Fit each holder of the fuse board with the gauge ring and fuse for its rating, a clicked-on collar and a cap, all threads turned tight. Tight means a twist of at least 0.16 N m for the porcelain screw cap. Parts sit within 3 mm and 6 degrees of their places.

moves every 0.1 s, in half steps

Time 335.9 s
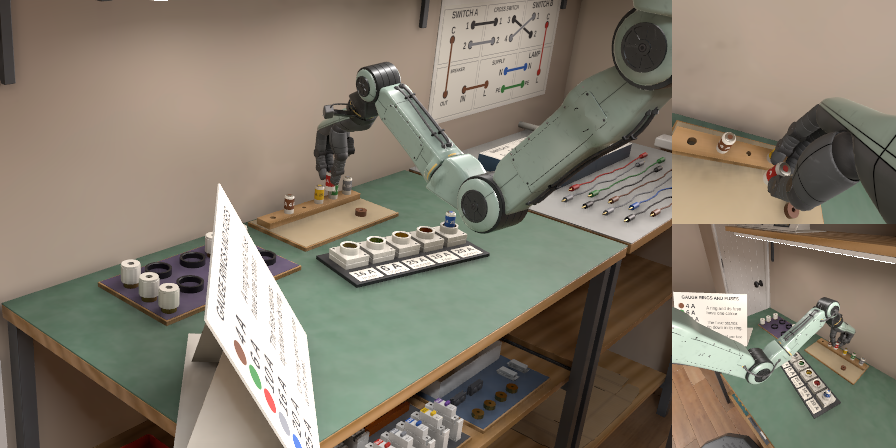C523 R511652680499600501457499590012t520540649i531572650m508571650r486551568e577630595

R598494450
R598498450
R598500450
R598502450
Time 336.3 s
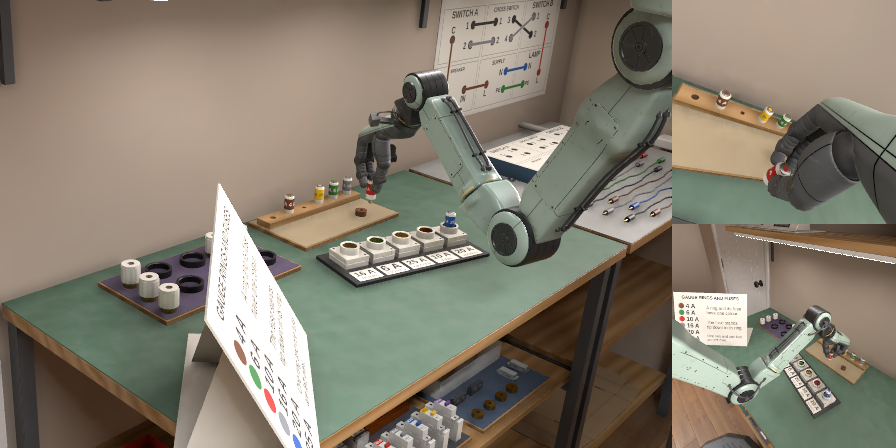C523 R532651669499600501457499590012t520540649i531571650m508571650r486551568e590640585

R598502450
R598504450
R594506453
R578512460
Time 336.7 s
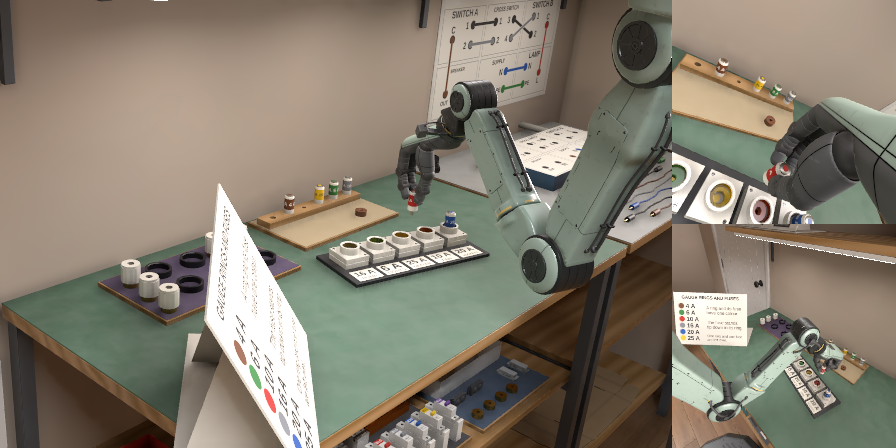C523 R553652658499600501457499590012t520540649i531571650m508571650r486551568e602647574

R551520475
R528522487
Rt501511497i499495498m499494497
Rt500509498i499496499m499495498
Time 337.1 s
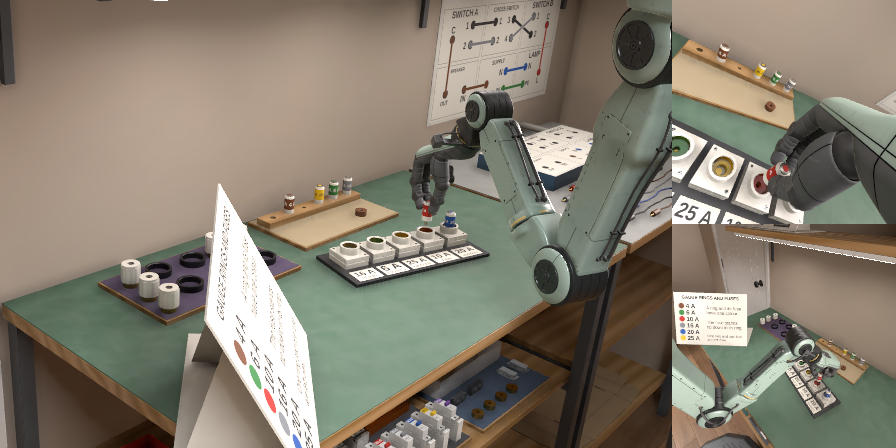C523 R558656656500600500457500590012t520540649i531572650m508571650r486551568e607649568

hold
hold
R499512496
R499526496
